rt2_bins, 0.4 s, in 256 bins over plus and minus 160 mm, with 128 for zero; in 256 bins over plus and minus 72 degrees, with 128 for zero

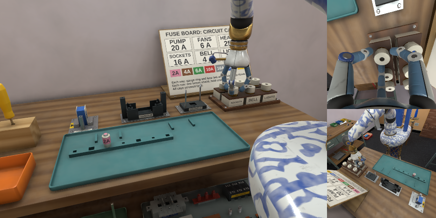R 589 -59 77, -1 2 -100, 75 -66 -2, 45, tips 0 -31 147, 26 15 147, -26 15 147. Base. Camera -110 384 371, 88 -21 -43, -24 -97 -4

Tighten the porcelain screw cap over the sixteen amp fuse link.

0 128 129 128 128 127 211 174 128 128 128 128 128 128 128 128 128 128 128 128
